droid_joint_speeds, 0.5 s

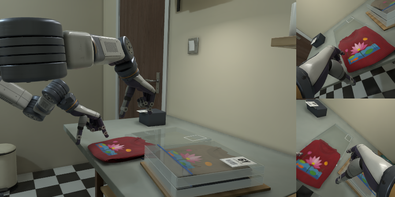R joints 95 56 -90 103 -104 62 -137, 600 -226 965, -4 11 -99, 99 17 -2, 71, tips 15 -12 123, 16 104 125, 6 44 74, -10 40 66, -21 39 60. L joints 52 11 -69 111 13 -101 78, 502 -55 844, 11 -10 -99, -99 -6 -10, 70, tips 15 13 123, 15 -101 125, 6 -44 74, -10 -40 66, -22 -39 60. Torso joints 618. Base. Camera 244 -919 1118, 49 86 -13, 87 -49 3

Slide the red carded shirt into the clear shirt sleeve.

[-0.05, -0.62, -0.05, -0.79, -0.07, -0.25, -0.26, 0.26, 0.000, 0.000, 0.000, 0.000, 0.000, 0.000, 0.000, 0.000, 0.000, 0.000, 0.000, 0.000, 0.000, 0.000, 0.000, -0.05, -0.23, -0.35, 0.12, -0.34, -0.24, 0.15, 0.27, 0.000, 0.000, 0.000, 0.000, 0.000, 0.000, 0.000, 0.000, 0.000, 0.000, 0.000, 0.000, 0.000, 0.000, 0.000, 0.001, 0.000, 0.000, 0.000]
